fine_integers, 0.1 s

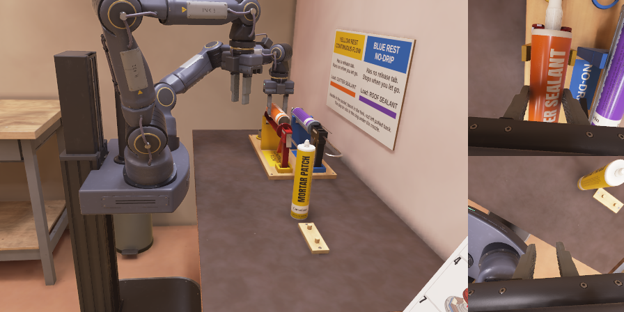R 318 -205 334, 0 0 -100, 60 -80 0, 30. L 519 205 193, 0 -1 -100, 100 2 0, 48. Base. Camera 182 -1223 559, 11 93 -36, 99 -11 4
31818,-20540,33370,-29763,-10014,-56,2969,51914,20550,19330,21976,22398,-87,4776,0,0,0

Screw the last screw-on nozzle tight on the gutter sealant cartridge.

31811,-20544,33372,-29757,-10013,-60,2969,51926,20609,18956,21966,22407,-86,4183,-3,-23,-1
